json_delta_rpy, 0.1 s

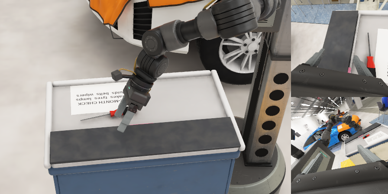R 426 -91 1314, -32 93 -17, 89 23 -39, 110. L 516 587 1018, 45 34 -83, 14 -94 -30, 90. Camera 451 1644 2059, -1 -75 -67, -100 -1 2

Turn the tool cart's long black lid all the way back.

{"left": {"position": {"x": 0.0, "y": 0.3, "z": -0.3}}}
